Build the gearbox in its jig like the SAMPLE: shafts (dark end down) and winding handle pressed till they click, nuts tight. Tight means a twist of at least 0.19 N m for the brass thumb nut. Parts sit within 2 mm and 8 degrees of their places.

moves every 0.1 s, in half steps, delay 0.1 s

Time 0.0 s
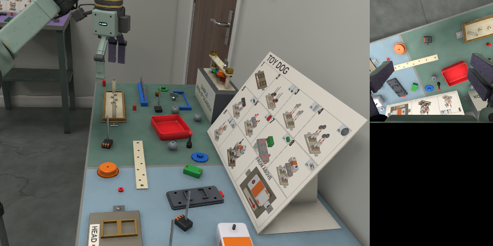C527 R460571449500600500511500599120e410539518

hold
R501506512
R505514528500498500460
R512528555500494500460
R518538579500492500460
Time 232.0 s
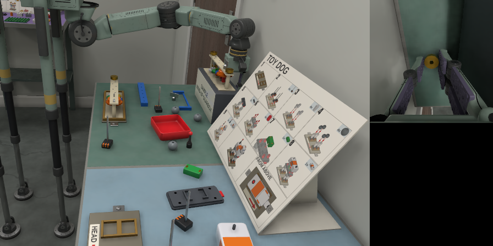C527 R558618549501600500401501486025e491562610

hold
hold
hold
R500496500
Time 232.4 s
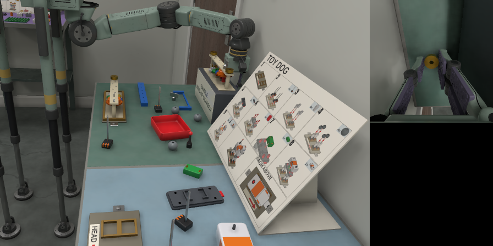C527 R558618549501600500401501486024e491562610

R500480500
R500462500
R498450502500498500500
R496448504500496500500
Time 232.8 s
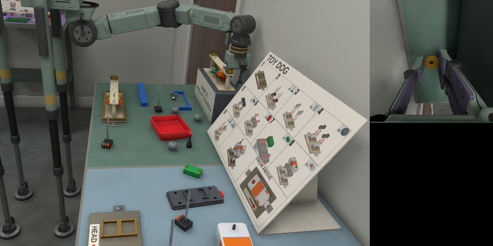C527 R558613549501600500401501486024e490559610

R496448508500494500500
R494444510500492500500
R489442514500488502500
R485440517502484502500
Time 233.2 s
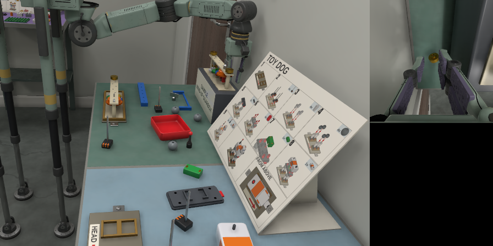C527 R557601551501600500402501481020e488553610

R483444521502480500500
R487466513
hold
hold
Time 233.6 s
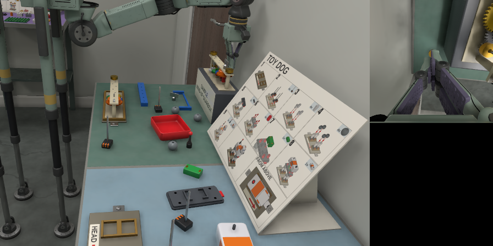C527 R554591554501600501404502471000e486549612

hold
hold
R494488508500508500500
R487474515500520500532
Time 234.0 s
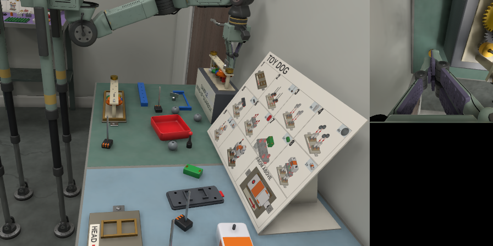C527 R554592554501600501404501471000e486549612

R483464523500536502500
R479464525500550504500
R481474521500560504500
R483482515500568502500
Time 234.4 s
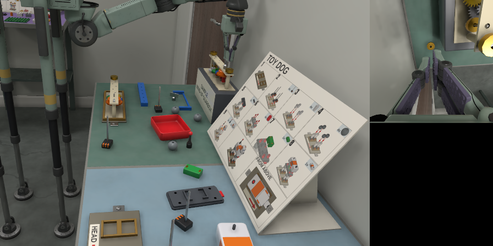C527 R550584559500600500400500501012e484546617

R488494507500576502500
R492504504500580504500
R496512500498580504500
R500518500498578504500
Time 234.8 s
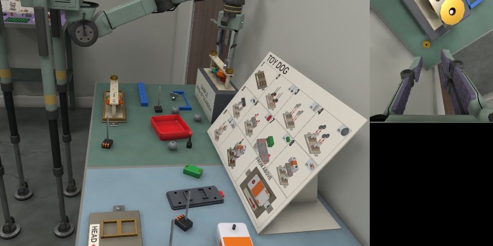C527 R547584561498600500416499555032e484549619

R504522502498580502500
R508528502498574502500
R510540504498562502500
R510552504498546502500
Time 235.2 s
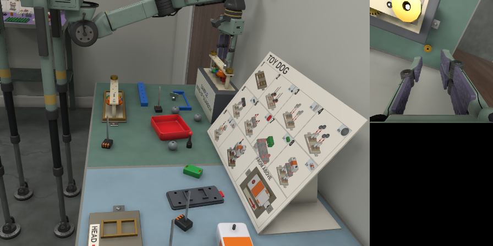C527 R548589561497600500460499591032e486554620

R508564506498532500500
R504572504498522500500
R504568502500512500500
R502558500
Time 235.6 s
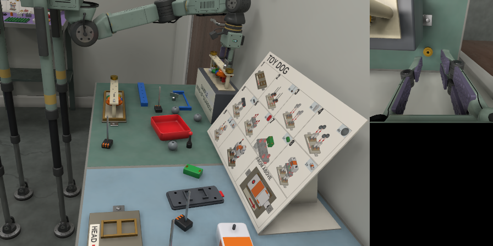C527 R550603562496600499481500598032e488562623

R500544502500502500500
R500528502
R500514500
hold
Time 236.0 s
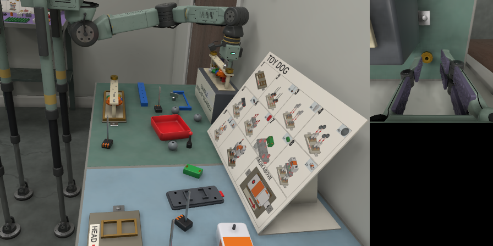C527 R550612562496600500482500598032e488565624

hold
hold
R506510492
R511522486
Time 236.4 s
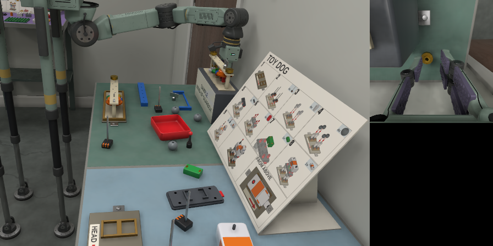C527 R551613562496600499482500598032e488566624

R509528488
R504526496
R500520500
R500516500
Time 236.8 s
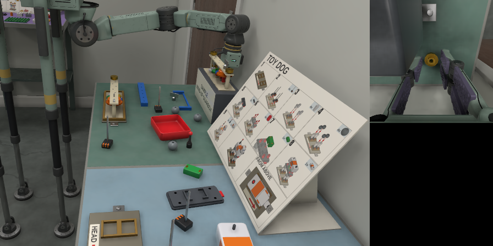C527 R552618560496600500482500598032e489568622

R500510500
R500504500500500500468
R500500500
hold
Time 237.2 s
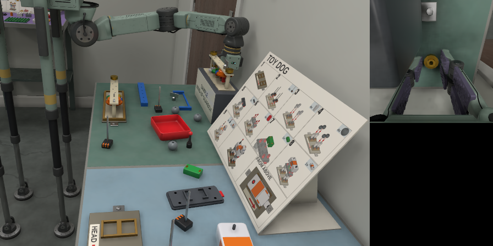C527 R552619560496600500482500598026e489569623

hold
hold
hold
hold
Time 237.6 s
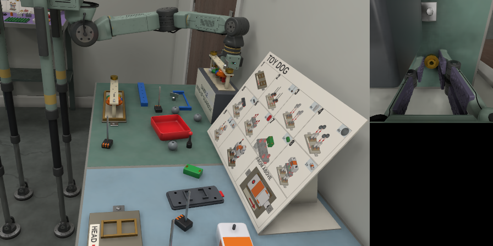C527 R552619560496600500482500598024e489569623

hold
hold
hold
R498496502500498500500
R496484508500496500500
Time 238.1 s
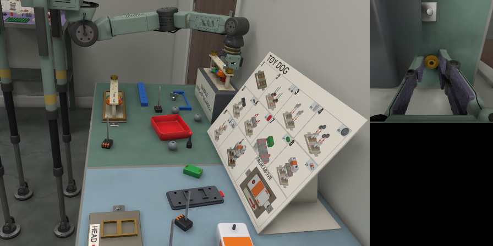C527 R551619560496600500482500598024e489569623

R491468516500492500500
R483458529500482500500
R474454543500474500500
R466452553500466500500
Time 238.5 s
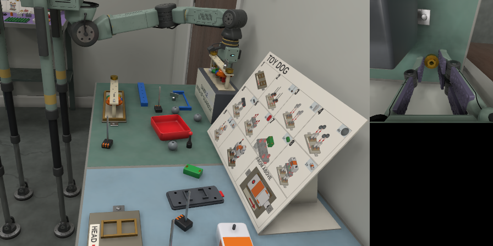C527 R548611566497600499470500595024e486565629

R457446556500458500500
R446448554500452500500
R436450547500446502500
R428462533500440502500
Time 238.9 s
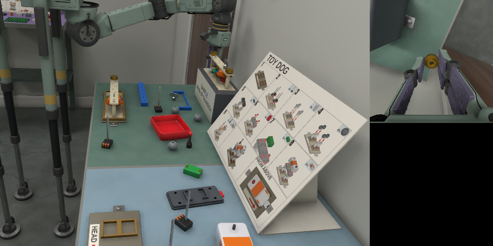C527 R538601577498600498443501582024e479559640

R425478515500438502500
R422492498500434502500
R425504487500434502500
R431514479498432502500
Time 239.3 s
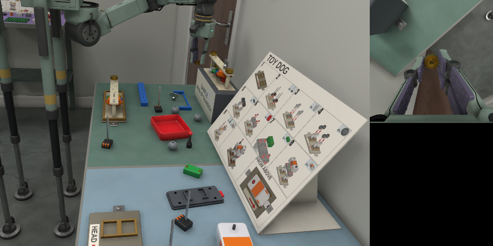C527 R520598578500600497409501541024e467552652

R435524477498430502500e483500519
R447534480498436502500e491512516
R459544484498442502500e491508514
R472550489498458502500
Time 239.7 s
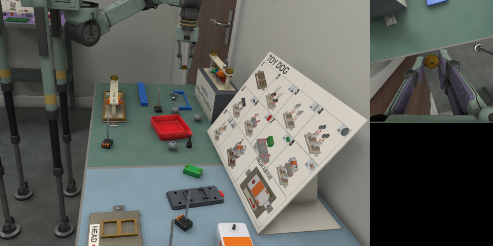C527 R508605574501600496400500494024e464552655

R484552493498474500500
R494544498500488500500
R498528500
R500514500
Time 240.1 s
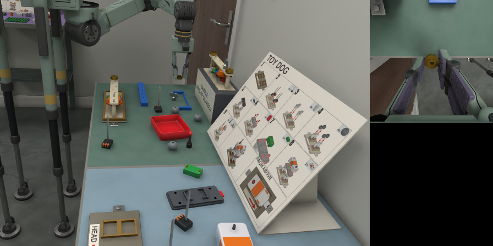C527 R506614573501600496402500482024e464554656

R500504500
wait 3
R500506502
R500512502
R500516502
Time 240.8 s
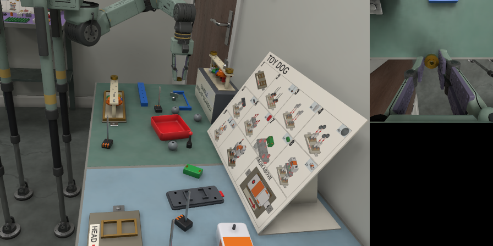C527 R506615573501600496402500482024e464555656

R500514502
R500512500498500500500
R500510500
R500508500
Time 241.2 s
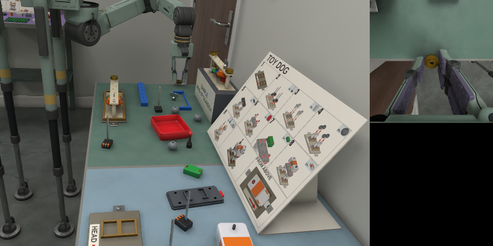C527 R506618574501600495402500482024e464556657

R500506500
R500504500
R500502500500500500510
hold
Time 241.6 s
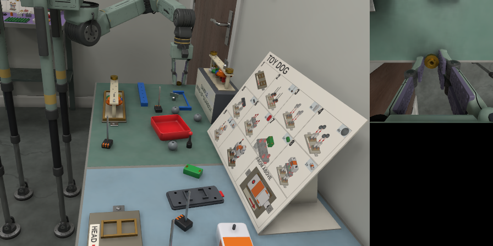C527 R506619574501600495402500482024e465557657

hold
hold
hold
hold
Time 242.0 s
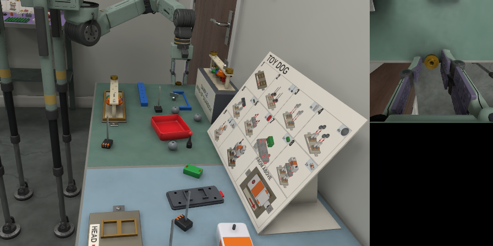C527 R506620574501600495402500482034e465557657

R500496500
R500480500
R500464500498496500485
R500462502484480499500
R502472506468462501500
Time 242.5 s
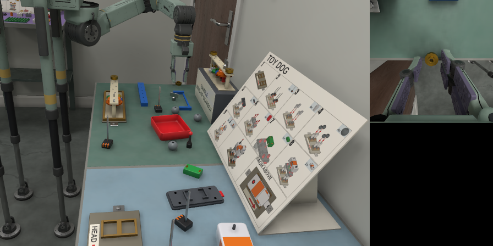C527 R506614574501600493402500479033e462555659

R502482510454448504500
R501488512446442508500
R501492516441442513500
R501494518439446517500
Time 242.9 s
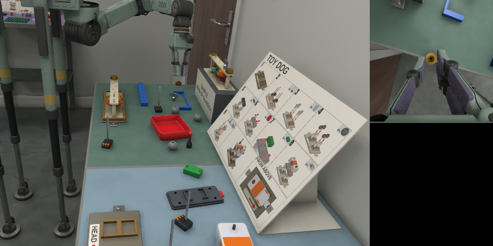C527 R506611576507592461418483446019e447569674

R499496520439452521500
R497500522437456527500
R497506522435460531500
R495510522434466533500
